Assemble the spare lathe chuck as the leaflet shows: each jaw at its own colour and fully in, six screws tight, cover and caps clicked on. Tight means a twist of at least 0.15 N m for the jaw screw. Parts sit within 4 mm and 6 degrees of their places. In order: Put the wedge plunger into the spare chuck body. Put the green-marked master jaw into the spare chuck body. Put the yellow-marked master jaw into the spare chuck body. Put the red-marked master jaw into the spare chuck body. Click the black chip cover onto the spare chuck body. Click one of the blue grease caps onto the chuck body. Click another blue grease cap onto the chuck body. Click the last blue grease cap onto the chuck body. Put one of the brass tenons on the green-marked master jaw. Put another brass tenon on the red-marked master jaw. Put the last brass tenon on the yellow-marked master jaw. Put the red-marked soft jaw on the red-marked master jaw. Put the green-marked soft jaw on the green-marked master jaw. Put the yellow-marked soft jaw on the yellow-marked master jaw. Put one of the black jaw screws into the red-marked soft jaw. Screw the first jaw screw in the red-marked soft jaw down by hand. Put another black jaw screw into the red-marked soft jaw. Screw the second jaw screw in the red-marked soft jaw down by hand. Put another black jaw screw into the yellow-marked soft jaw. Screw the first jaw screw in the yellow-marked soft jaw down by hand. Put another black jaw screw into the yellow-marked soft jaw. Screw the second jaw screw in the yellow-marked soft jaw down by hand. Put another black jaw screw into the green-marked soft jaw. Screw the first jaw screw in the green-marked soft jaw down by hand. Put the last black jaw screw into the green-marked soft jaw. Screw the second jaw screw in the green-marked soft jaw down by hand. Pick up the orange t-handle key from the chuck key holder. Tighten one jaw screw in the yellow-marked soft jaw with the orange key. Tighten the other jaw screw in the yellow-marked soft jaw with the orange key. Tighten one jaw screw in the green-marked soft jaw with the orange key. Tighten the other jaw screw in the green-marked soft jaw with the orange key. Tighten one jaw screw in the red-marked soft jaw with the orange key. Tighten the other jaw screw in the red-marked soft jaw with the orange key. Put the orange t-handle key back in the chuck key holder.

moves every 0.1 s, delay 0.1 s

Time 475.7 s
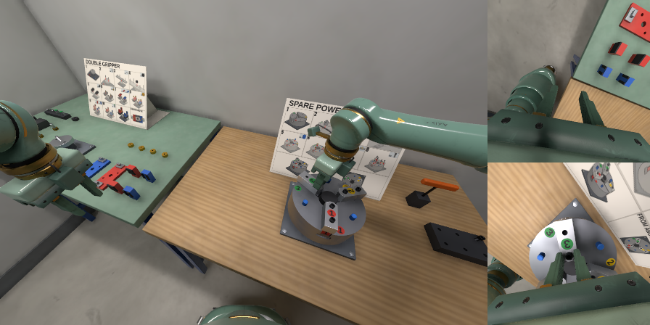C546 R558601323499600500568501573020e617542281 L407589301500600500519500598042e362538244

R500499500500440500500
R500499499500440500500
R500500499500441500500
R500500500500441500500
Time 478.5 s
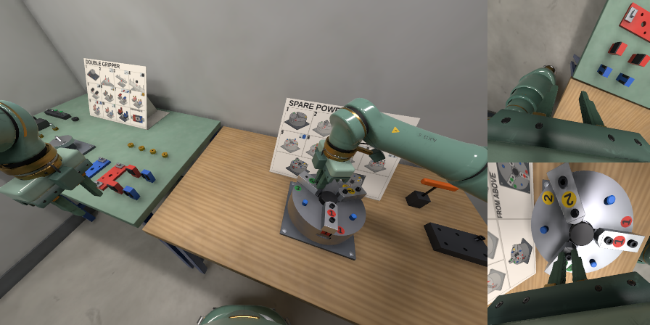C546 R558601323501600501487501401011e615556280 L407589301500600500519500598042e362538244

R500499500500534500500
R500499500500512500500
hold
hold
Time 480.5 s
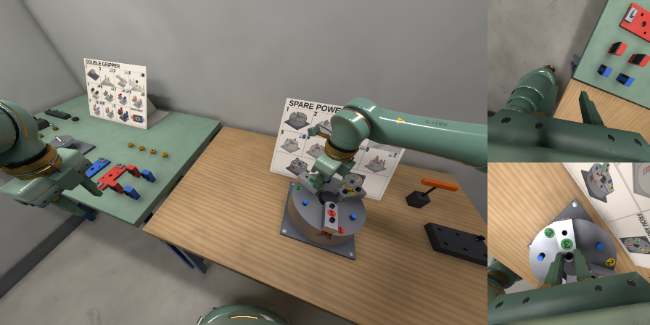C546 R558601323499600500568501573020e617541281 L407589301500600500519500598042e362538244

R500499499500441500500
R500499500500441500500
R500500500500441500500
R500500499500440500500
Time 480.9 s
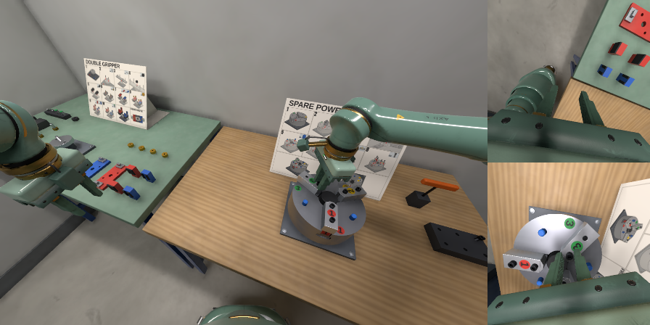C546 R558601323500600499486500599020e616537282 L407589301500600500519500598042e362538244

R501499499500441500500
R500499500500449500479
R500499500500491500500
R500500499499535500500
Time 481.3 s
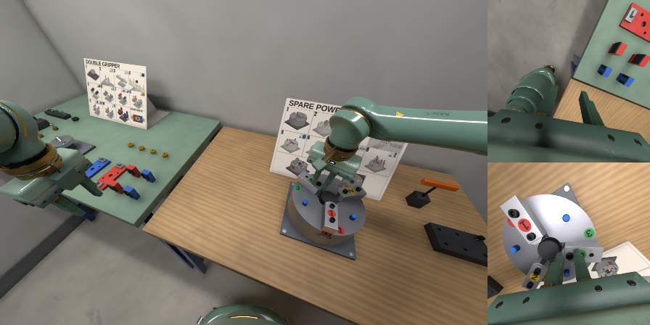C546 R558601323500600500416500555012e616533282 L407589301500600500519500598042e362538244

R500500499500556500500
R500500499500559500500
R500500499500560500500
R500500500500560500500
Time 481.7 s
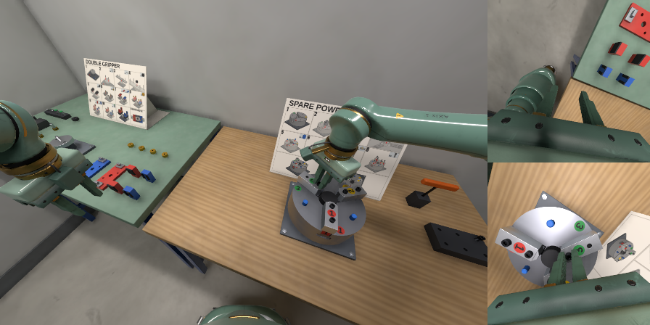C546 R557601323500600499468501595012e616536282 L407589301500600500519500598042e362538244

R500500500500559500500
R500500499500559500500
R500500499500560500500
R500500499500559500500
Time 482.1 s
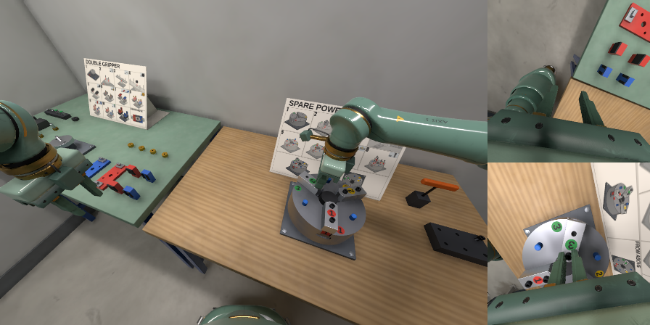C546 R557601323499600500555501583012e617541281 L407589301500600500519500598042e362538244

R500500499500559500500
R500500500500559500500
R500500500500559500500
R500499500500559500500
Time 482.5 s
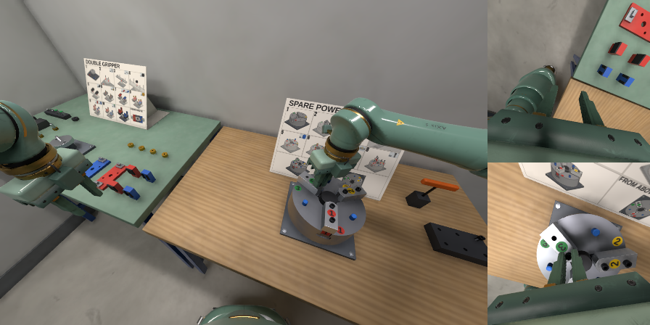C546 R558601323499600501600501509012e617546281 L407589301500600500519500598042e362538244

R500499500500559500500
R500500500500559500500
R500500500500559500500
R500499500500559500500
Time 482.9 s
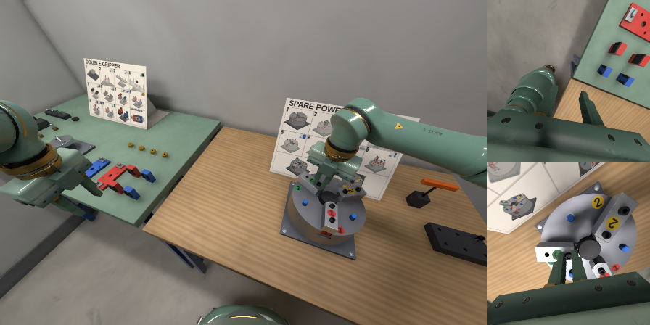C546 R558601323500600501569501428012e617550281 L407589301500600500519500598042e362538244

R500499500500559500500
R500499499500559500500
R500499499500560500500
R500499500500555500500
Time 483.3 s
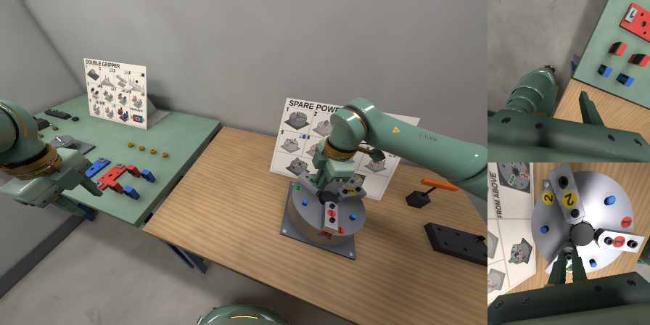C546 R558601323501600501487501401012e615556280 L407589301500600500519500598042e362538244

R499499500500534500500
R499499500500513500500
hold
hold
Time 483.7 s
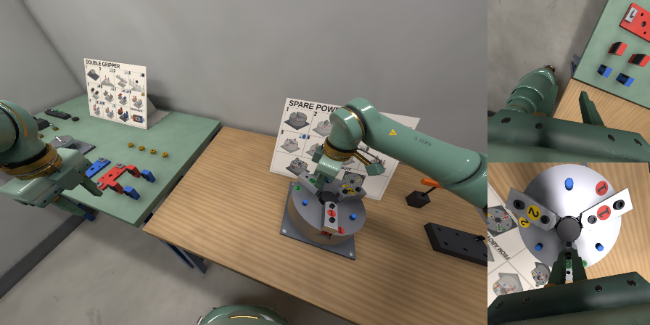C546 R558601323501600500438501421012e614559281 L407589301500600500519500598042e362538244

R500499500500474500514
R500499500500450500508
R500500500500441500500
R500500499500441501500
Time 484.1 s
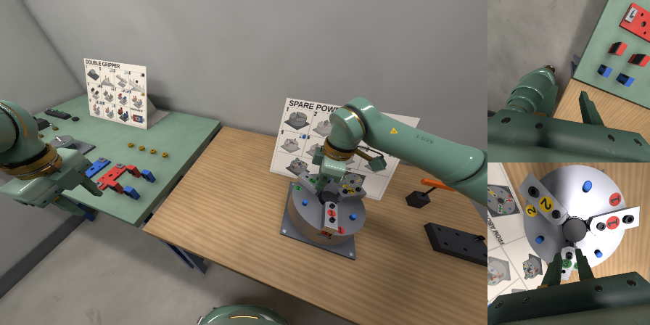C546 R558601323501600500471501404024e615556281 L407589301500600500519500598042e362538244

R500499499500440501500
R500499500500440500500
R500499500500441500500
R500499499500441500500
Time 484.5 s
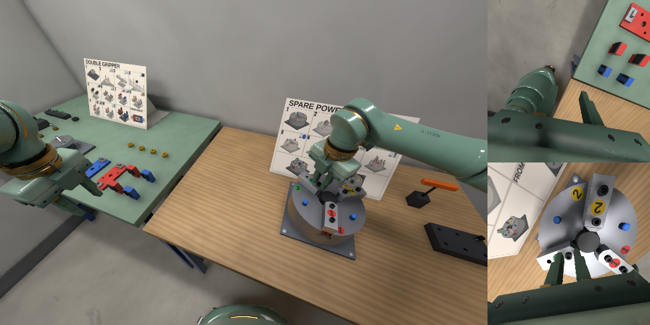C546 R558601323500600501556501417020e616551281 L407589301500600500519500598042e362538244

R500499499500441500500
R500500499500440500500
R500500500500440500500
R500499500500442501500
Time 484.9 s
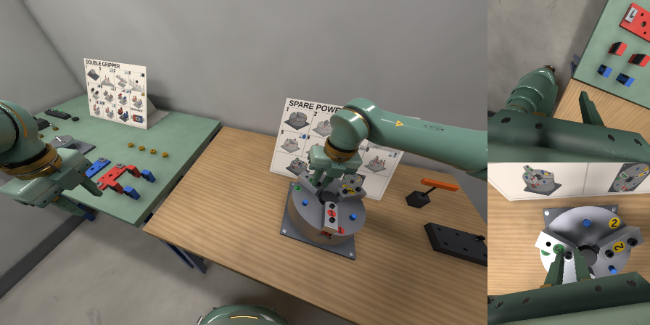C546 R558601323500600501600500493020e617546281 L407589301500600500519500598042e362538244

R500499500500442501500
R500499499500441500500
R500499499500440500500
R500499499500441500500
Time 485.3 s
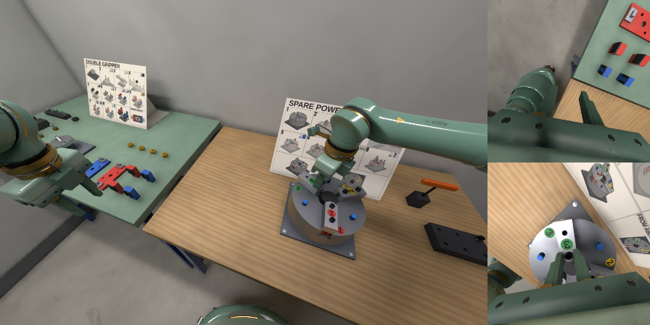C546 R557601323499600500568501574020e617541281 L407589301500600500519500598042e362538244

R500499500500441501500
R500499500500441501500
R500500499500441500500
R500500499500441500500
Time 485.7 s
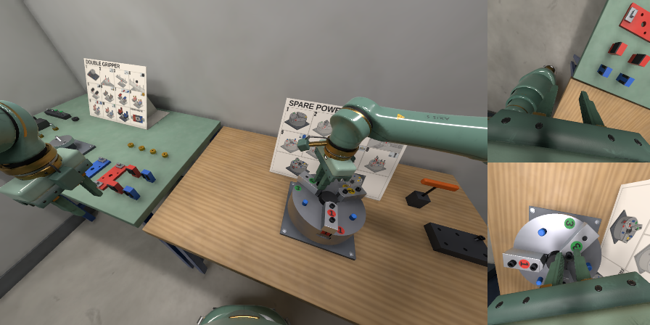C546 R558601323499600499485500599020e617537282 L407589301500600500519500598042e362538244

R500499500500440500500
R500499500500449500480
R500499499500490500500
R500500499500535500500
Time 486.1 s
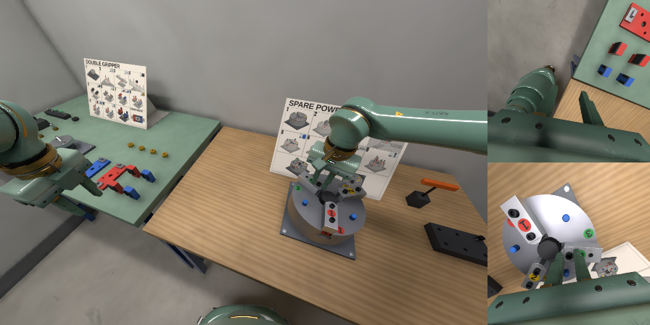C546 R558601323500600499416501554018e616533282 L407589301500600500519500598042e362538244

R500500500500556500500
R500500500500560500500
R500500500500560500500
R500500500500560500500
